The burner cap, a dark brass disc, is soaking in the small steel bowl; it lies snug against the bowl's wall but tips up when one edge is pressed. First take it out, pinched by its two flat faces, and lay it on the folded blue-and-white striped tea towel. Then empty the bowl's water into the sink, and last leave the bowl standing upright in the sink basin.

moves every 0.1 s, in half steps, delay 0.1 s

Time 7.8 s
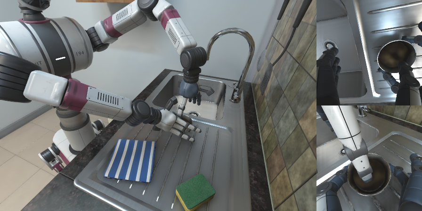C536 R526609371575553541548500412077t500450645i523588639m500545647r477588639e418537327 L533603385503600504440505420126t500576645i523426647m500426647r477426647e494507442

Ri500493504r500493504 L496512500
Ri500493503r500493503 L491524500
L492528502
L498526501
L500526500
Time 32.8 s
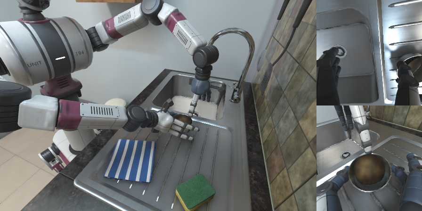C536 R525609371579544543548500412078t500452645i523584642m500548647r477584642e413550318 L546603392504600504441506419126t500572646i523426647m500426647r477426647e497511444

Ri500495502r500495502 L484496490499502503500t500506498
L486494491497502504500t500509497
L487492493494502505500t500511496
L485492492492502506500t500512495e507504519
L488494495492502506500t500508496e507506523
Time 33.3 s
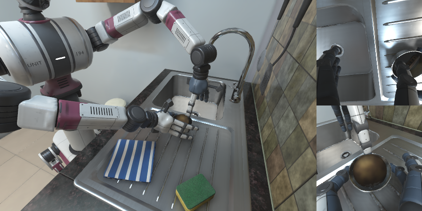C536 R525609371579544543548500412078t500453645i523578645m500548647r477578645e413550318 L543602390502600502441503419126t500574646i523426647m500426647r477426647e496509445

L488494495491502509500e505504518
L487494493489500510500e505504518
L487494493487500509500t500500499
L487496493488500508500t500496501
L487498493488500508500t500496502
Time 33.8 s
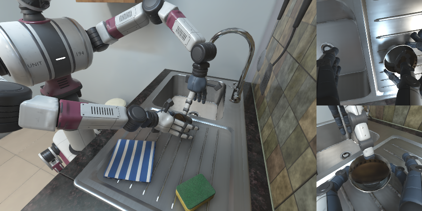C536 R525609371579544543548500412078t500452645i523578645m500548647r477578645e413550318 L539600388495600492441491420126t500580643i523426647m500426647r477426647e498511450

L485502492488500508500t500497502
L485504492488500508500
L485506492490500507500t500498501
L485506492492500506500t500499500
L485504492494500505500
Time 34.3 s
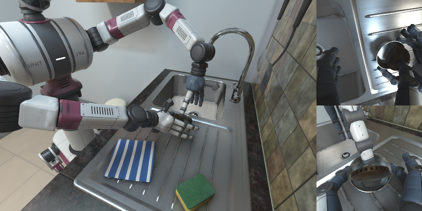C536 R525609371579544543548500412078t500452645i523578645m500548647r477578645e413550318 L535600386488598482442479421126t500576645i523426647m500426647r477426647e499512455

L487504493496500505500
L489502492497500504500
L490498494496500502500
L490492494496500502500
L491488496496500502500
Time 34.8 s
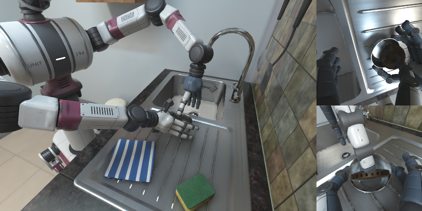C536 R525609371579544543548500412078t500452645i523578645m500548647r477578645e413550318 L532601384484596479443473422126t500575645i523426647m500426647r477426647e499513456

hold
hold
L500498500
hold
Rt500521498m500467495 L500498500t500496500i500504500m500504500r500504500
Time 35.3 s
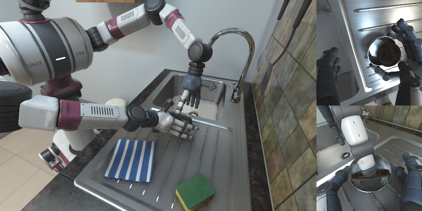C536 R525609371579544543548500412078t500452645i523578645m500548647r477578645e413550318 L531599383483596477443471423126t500575645i523426647m500426647r477426647e499512457

Rt500507500m500488500 L499496498t500488500i500512500m500512500r500512500
Rt500499500m500501500 L497492495t500488500
Rt500498500m500502500 L497492495t500490500i500511500m500511500r500511500
Rt500497500m500503500 L495496496t500493500i500511500m500511500r500511500
Rt500496500m500503500 L495498496t500494500i500511500m500511500r500511500
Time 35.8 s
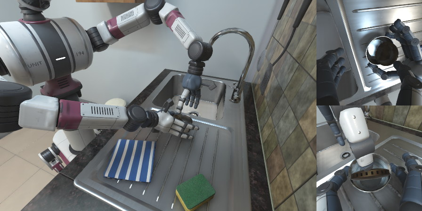C536 R525609371579544543548500412082t500450645i523578645m500551647r477578645e413550318 L530598382483596477443471423107t500564645i523439647m500439647r477439647e499511457

Rt500483501i500512494m500516500r500512494 L495498496t500494500i500511500m500511500r500511500
R495496496t500481501i500514492m500519499r500514492 L497498495t500493499i500511499m500511499r500511499
R490492494t500487500i500517490m500515499r500517490 L497498495t500493500i500511500m500511500r500511500
R478484489t500491499i500515490r500515490 L495498494t500492499i500512500m500512500r500512500
R469478484t500495499i500511492r500511492 L495498494t500491499i500512500m500512500r500512500
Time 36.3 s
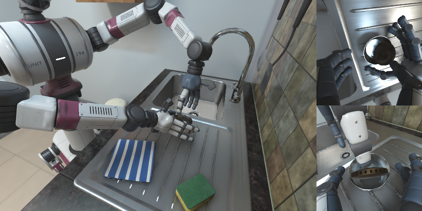C536 R524608371579544543548500412117t500433646i523590638m500568647r477590638e412549317 L530597381483596477444471423082t500555645i523455646m500455646r477455646e498511456

R461470477i500507494m500501500r500507494 L497498495500502500500t500490500i500512500m500512500r500512500
R456468476 L497498495499502498500t500490500i500512500m500512500r500512500
R450466472500502500500t500499500i500504496r500504496 L497496495500504496500t500490500i500512500m500512500r500512500
R445468468499506503500i500504496r500504496 L497494495500504491500t500489500i500505500m500505500r500505500
R439468460500510504500i500504496r500504496 L496494493499506489500t500488500i500505500m500505500r500505500
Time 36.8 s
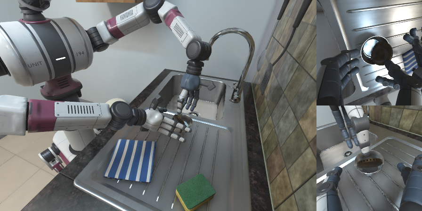C536 R515601366579544543548500412124t500429645i523599633m500570647r477599633e402544306 L529597380484596477442472423056t500544645i523470647m500470647r477470647e498510455

R430470453500516504500e428486447 L495494491501508488500t500488500i500503500m500504500r500504500
R423472447498520505500e421492447 L492494488502508486500t500488500e495484494
R420472440499522507500e417486453 L485494485501508484500t500498500m500502500r500502500
R420472440499524507500i500504496r500504496 L485494485500510482500t500492498i500506499m500505499r500505499
R418474441500526509500 L486494487499510480500t500497500i500501500m500501500r500501500
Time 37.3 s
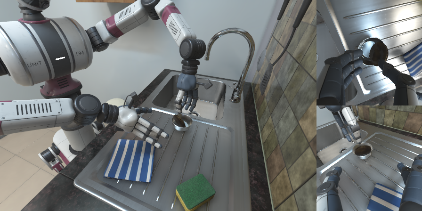C536 R497593353583547531535501406125t500428645i523598633m500571647r477598633e383540293 L527595377493597478435479427034t500529645i523477647m500478647r477478647e496506454

R418474441500524509500 L486496487499510480500t500491498i500504499m500504499r500504499
R419472439499524507500 L488498486501512479500t500498500i500498500m500498500r500498500
R419474439499526507500i500504496r500504496 L489502488501512479500t500499500
R419474439498526510500e414476486 L493506490501512479500
R420472440498524510500 L494508492501512479500
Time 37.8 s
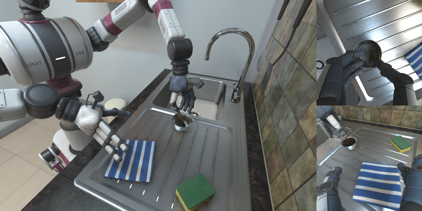C536 R472585335584553509510502400125t500428645i523598633m500570647r477598633e360533285 L524595373510597478424493435026t500523644i523479646m500479646r477479646e491498450

R420472440499524507500i500506494r500506494 L495510494501512479500
R420474440499526507500 L494512492501512479500
R419474439500526509500 L493514495500510482500
R420474438498526510500i500504496r500504496 L495518494500510482500t500500501
R428476443497524508500 L495518496501510484500
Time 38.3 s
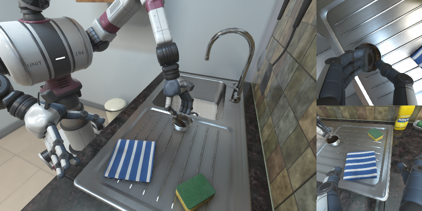C536 R450577318581558490487501401125t500428645i523599632m500570647r477599632e336528285 L522597371525594476418508444027t500523644i523478646m500478646r477478646e484492442

R454484463498516505500 L495518496501508484500e466484452
Re483506502 L496516497502506486500t500501501e462486448
L498514496501506488500e459488447
R504502498501500502500i500504496r500504496 L498512496502504490500e462492452
L499506498501504493500t500501501e471494466
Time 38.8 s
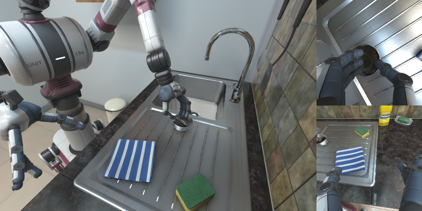C536 R440574310577561480475499403125t500428645i523598633m500570647r477598633e325529286 L521601370536590474415519450027t500523645i523478646m500478646r477478646e475488430

R500500500 L500504500
Lt500500499
Ri500504496r500504496 Lt500499499
L503500501t500494499i500503500m500504500r500503500
Lt500495500i500504500r500504500
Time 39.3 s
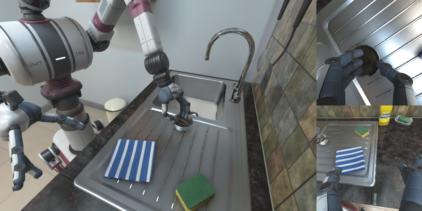C536 R440574310576562480475500403125t500428645i523598633m500570647r477598633e325529286 L521602370538588473415522452028t500524645i523478646m500478646r477478646e471487425

L500500500i500504500m500504500r500504500
Ri500504496r500504496 Lt500496500i500504500m500504500r500504500
Ri500506494r500506494 Lt500495500i500504500m500504500r500504500
Lt500495500i500504500m500504500r500504500
Lt500495500i500504500m500504500r500504500
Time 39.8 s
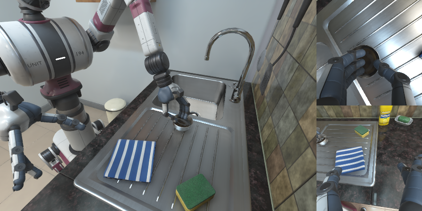C536 R440574310576562480475500403125t500428645i523598633m500570647r477598633e325529286 L521602370538588473415522452016t500518645i523483646m500484646r477483646e471487425

Ri500504496r500504496 Lt500495500i500504500m500504500r500504500
Lt500495500i500504500m500504500r500504500
Lt500495500i500504500m500504500r500504500
Lt500495500i500504500m500504500r500504500
Lt500495500i500504500m500505500r500504500
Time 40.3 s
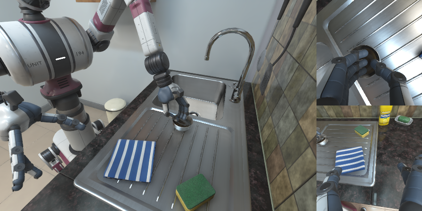C536 R440574310576562480475500403125t500428645i523599633m500570647r477599633e325529286 L521602370538588473415522452004t500511645i523489646m500489646r477489646e471487425

Ri500504496r500504496 Lt500496500i500505500m500505500r500504500
Li500505500m500505500r500505500
Lt500498499i500501500m500501499r500501500
Lt500496498i500501499m500503498r500501499
Ri500504496r500504496 Lt500495498r500501499
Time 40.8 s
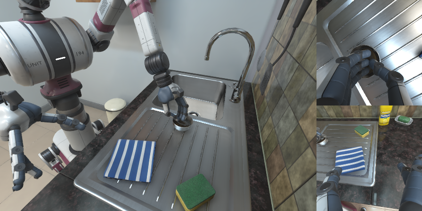C536 R440574310576562480475500403125t500428645i523598633m500570647r477598633e325529286 L521602370538588473415522452000t500508645i523495647m500493647r477494646e471487425

Lm500503499
hold
Lm500504499
Ri500506494r500506494
R506502503500498500500t500504500i500505496m500496500r500505496 Lt500497499m500504499r500499500
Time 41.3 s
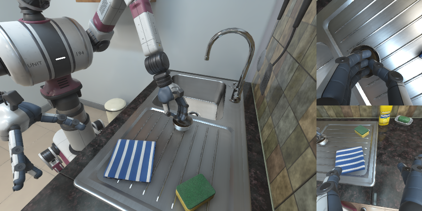C536 R440574310576562480475500403125t500428645i523598633m500570647r477598633e325529286 L521602370538588473415522452000t500506645i523495646m500492647r477495646e471487425

R532510522501490497500t500505500m500495500 L503496501504500503500t500508501i500490502m500494501r500490502
R561520543501482493500m500495500 L505492502506498508500t500524502i500476503m500475501r500472503
R576524555501480493500t500503500m500497500 L511490503506498511500t500536501i500463501m500470500r500468502
R577524557501478493500t500505501i500499500m500490502r500499500 L511488503506498512500i500470500m500468499r500468499
R574524556501478493500t500501500i500500499m500499500r500500499 L505490502508498512500t500526498i500480498r500480498
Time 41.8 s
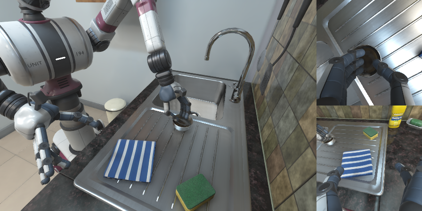C536 R449577316579559487484501401115t500433645i523602630m500565647r477602630e337528285 L522601370535591476415520452019t500517646i523482648m500480648r477480648e478489433

R575526553503478492500t500505501i500499501m500490501r500499501e583524500 L505492502508498512500i500489498m500488498r500488498
R576526555502476490500t500513502i500496503m500479501r500496503 L507494501508498512500i500494499m500494499
R576526555500476491500t500499499i500501500m500504499r500501500 L508496503506498512500
R576524555500478491500 L508498503506498512500m500499500
R576524555503478492500 L508500503508498512500
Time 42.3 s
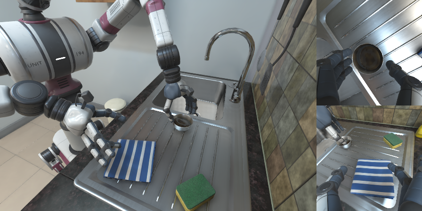C536 R471584333584553507507502400090t500441647i523600631m500549649r477600631e359532285 L524598371524596484414514451076t500547645i523454646m500453646r477454646e486495440

R576526555503478492500 L508500503509498513500e521528501
R575524553500478491500 L507500501509498513500
R578524554500478491500i500501499r500501499 L510500502508498512500
R578524554501476493500 L508500503508498512500
R577526553501478493500 L508502503507498514500
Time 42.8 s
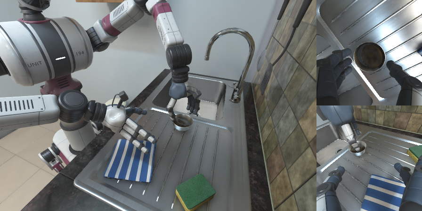C536 R490590347585548523525502403111t500435645i523602630m500564647r477602630e380539291 L526598372514599491413508451077t500548645i523454647m500453646r477453646e490501440

R575526553500478491500 L508502503506498512500
R571524551501480493500 L508502503507498510500
R564524546501484493500t500505500m500496500 L504500500506498508500
R553524533502488495500t500506500m500495500 L503500501504498507500
R542522525501492497500t500505500 L503502501503500505500
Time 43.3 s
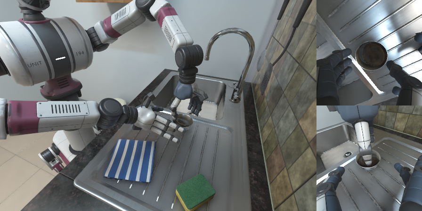C536 R511598363581542541545500411110t500435645i523601630m500563647r477601630e399544303 L527598373503600498414502449077t500548645i523454646m500453646r477453646e492506437

R533520517m500496500 L503502501
R525522514t500502500 L500504500501500502500
R524522512t500499500m500499500
R524522512t500505501i500500499m500489501r500500499 L500504500
R524522512t500501500i500501499m500499500r500501499
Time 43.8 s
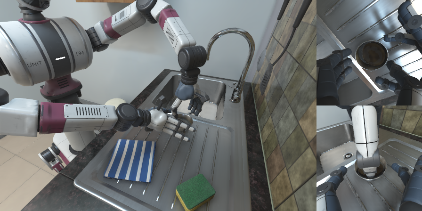C536 R520604369580541544549500413100t500440645i523601630m500558647r477601630e407549311 L528599373500600500414500449077t500548645i523454646m500453646r477453646e493508437

R522522511t500506501i500501499m500491501r500501499 L500504500
R519518510t500500499i500504496m500504499r500504496
R516514510
R508508507
R503504501t500499500m500503500
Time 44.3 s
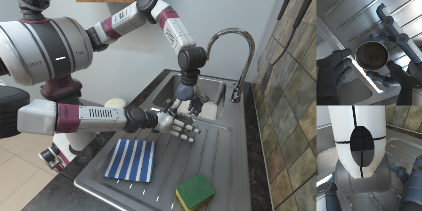C536 R525609372580541544549500413093t500443645i523600632m500554647r477600632e412553317 L528600373500600500414500449077t500548645i523454646m500453646r477453646e493509436

Rt500499500 L500502500
Rt500505500i500503497m500495500r500503497
Rt500506500m500495500
Rm500495500
Rm500495500 L500498500
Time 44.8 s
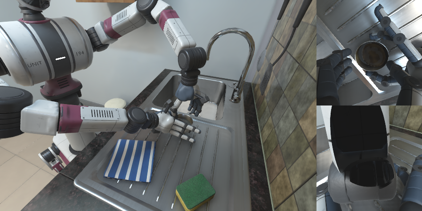C536 R526609372580541544548500412091t500445645i523599632m500553646r477599632e412553318 L528600373500600500414500449077t500548645i523454646m500453646r477453646e493509436

Rm500495500
Rt500502500m500495500
Rt500503500m500501500
Rt500504500m500501500
Rt500500501m500498500
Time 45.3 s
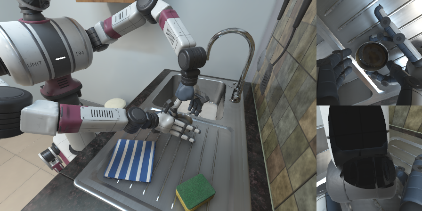C536 R526609372580541544548500412083t500448645i523599632m500549646r477599633e412553318 L528600373500600500414500449077t500548645i523454646m500453646r477453646e493509436

Rt500510500i500502498m500481499r500502498
Rt500521499i500499501m500465495r500499501
Rt500529497i500496503m500456490r500496503
Ri500495504r500495504
Rt500530496i500494504m500456489r500494504
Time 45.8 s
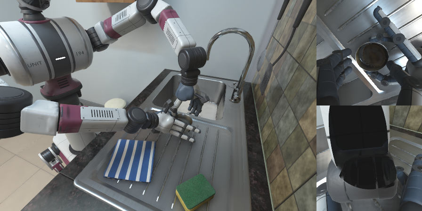C536 R526609372580541544548500412078t500450645i523597634m500546646r477597634e412553318 L528600373500600500414500449077t500548645i523454646m500453646r477453646e493509436

Ri500494504r500494504
hold
Ri500494504r500494504
Ri500494504r500494504 L500502500
L500508500501500497500
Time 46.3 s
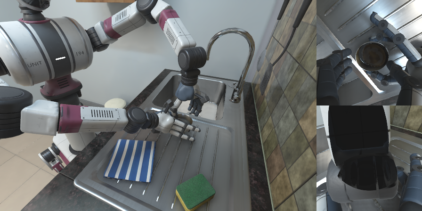C536 R526609372580541544548500412078t500451645i523589640m500546646r477589640e412553318 L528600373500600500414500449077t500548645i523454646m500453646r477453646e493509436

L498514501503500496500
L498516501503500496500
Ri500500499r500500499 L501516502503500496500
L506514503
Ri500500499r500500499 L509510504498500501500e510514506
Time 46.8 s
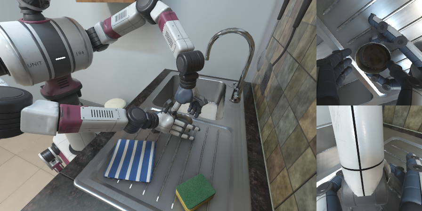C536 R526609372580541544548500412078t500451645i523584643m500546646r477584643e412553318 L528603373503600501414503449077t500548645i523454646m500453646r477453646e493509435

Ri500496502r500496502 L514508509497500506500
Ri500494503r500494503 L517510511496500509500
L520508512495500507500
L518504513497500506500t500495501
L514498511497498506500
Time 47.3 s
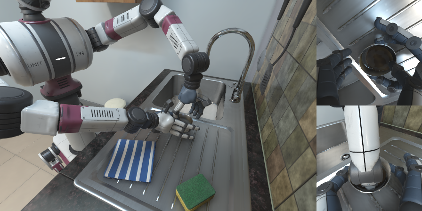C536 R526609372580541544548500412078t500451645i523579645m500546646r477579645e412554318 L531605375497600498414497449081t500552644i523454646m500453646r477453646e496513438

L514492509497500506500t500492501
L510490506496500509500
L512490505496500509500t500499500
L513488507495500507500t500501500
L513488507495500507500
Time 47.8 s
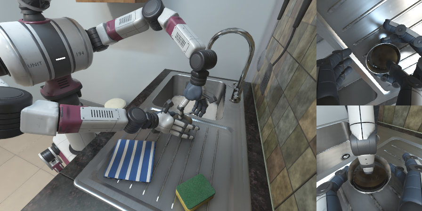C536 R526609372580541544548500412077t500451645i523578645m500546646r477578645e412554318 L534603377490599494415488449076t500547645i523454646m500453646r477453646e498516441

L511488508495500507500
L513490507496500509500t500501500
L513492507497500508500
L513494507497500506500
L514496509496500505500
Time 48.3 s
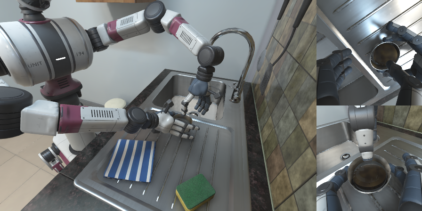C536 R526609372580541544548500412077t500451645i523578645m500546646r477578645e412554318 L537600379483598490416481450077t500548645i523454646m500453646r477453646e499519443

L514496511496500505500
L514498511
L513498507501500502500
L505496502
L499494498
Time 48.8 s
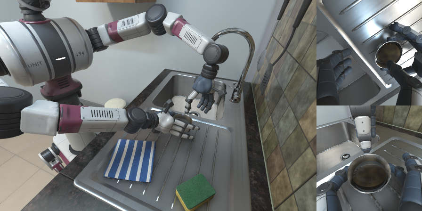C536 R526609372580541544548500412077t500451645i523578645m500546646r477578645e412554318 L541599381479597488416476451077t500548645i523454646m500453646r477453646e500522444

L497494499
hold
hold
hold
L491502496502500495500
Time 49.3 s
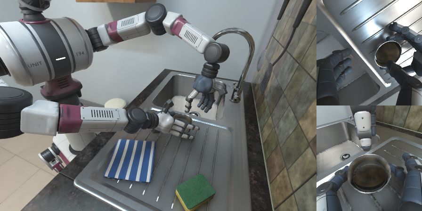C536 R526609372580541544548500412077t500451645i523578645m500546646r477578645e412554318 L541598381479597488416476451077t500548645i523454646m500453646r477453646e500521444

L479506490505500488500
L468506483510500484500
L462508479511500483500e485468483
L459508476512500480500e482468482
L461510477510500481500e480470474
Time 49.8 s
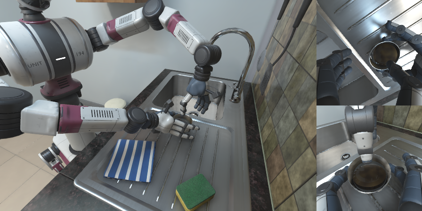C536 R526609372580541544548500412077t500451645i523578645m500546646r477578645e412553318 L535600378489599494415488449077t500548645i523454646m500453646r477453646e498515442

L468512481510500484500
L477512485507500487500
L485512492503500494500
L494510497501500497500
L500510500
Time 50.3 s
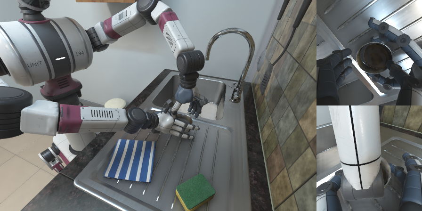C536 R526609372580541544548500412077t500451645i523578645m500546646r477578645e412554318 L528603374503600501414503449077t500548645i523454646m500453646r477453646e493509436

L503508501
L506506503
L507508505
L510508506499500503500t500499500
L510508506
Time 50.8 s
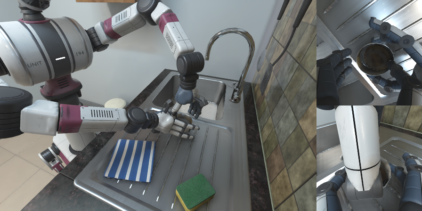C536 R526609372580541544548500412077t500451645i523578645m500546646r477578645e412554318 L529604374503600501414503449080t500551645i523454646m500453646r477453646e494510436

Lt500496500
Lt500494500
Lt500493500
Lt500492500
Lt500491500
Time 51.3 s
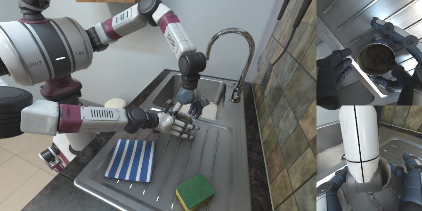C536 R526609372580541544548500412077t500451645i523578645m500546646r477578645e412554318 L529604374501600500414501449082t500553644i523454646m500453646r477453646e494511437

L504502503
L504498503t500490500
L505500504500500500500t500490501
L506500503497500504500t500489501
Lt500489501
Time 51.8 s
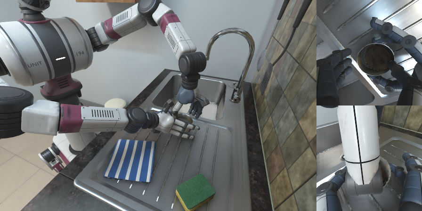C536 R526609372580541544548500412077t500451645i523578645m500546647r477578645e412554318 L529604374500600500414500449081t500552644i523454646m500453646r477453646e494511437

L506502503
Lt500488500
L505500504
L505500504500500500500t500487500
L500498500499500503500
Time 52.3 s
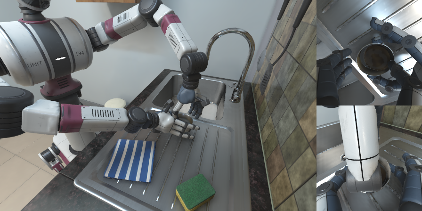C536 R526609372580541544548500412077t500451645i523578645m500546647r477578645e412553318 L529604374499600499414498449080t500551645i523454646m500453646r477453646e495512438

L495496498t500487500
L497496499t500488500
L504498503
L506502503t500503500
L507506505t500508500
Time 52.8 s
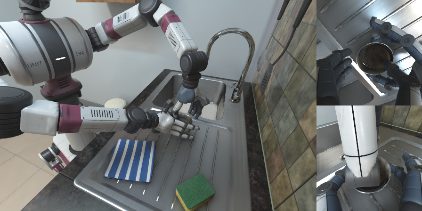C536 R526609372580541544548500412077t500451645i523578645m500546646r477578645e412553318 L529604374498600498414497449069t500540645i523454646m500453646r477453646e495512438

L510508506499500503500t500509499
L510508506t500509499
L507508505
Lt500505500
hold
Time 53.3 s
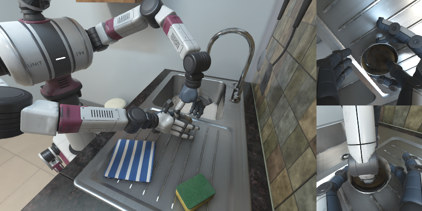C536 R526609372580541544548500412077t500451645i523578645m500546646r477578645e412554318 L531604375496600497414495449078t500549644i523454646m500453646r477453646e496513439

L499504498
hold
L493500495t500500501
L486498491
L487502493t500499501
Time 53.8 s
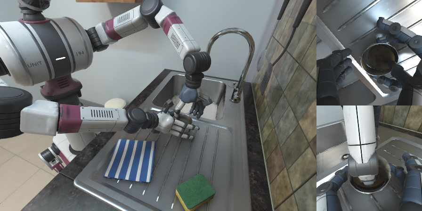C536 R526609372580541544548500412077t500451645i523578645m500546646r477578645e412554318 L531605375496600498414495449080t500551645i523454646m500453646r477453646e496513439

L494508497
L500508500t500499500
L504510503t500498500
L507510505
L510508506
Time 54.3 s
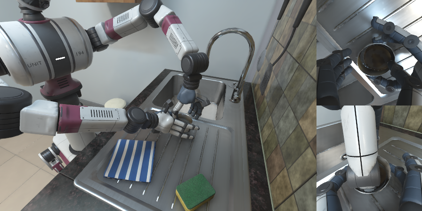C536 R526609372580541544548500412077t500451645i523578645m500546646r477578645e412553318 L529605374496600497414495450080t500551645i523454646m500453646r477453646e496513438

Lt500495500
hold
Lt500492501
L504506503t500492501
Lt500491501
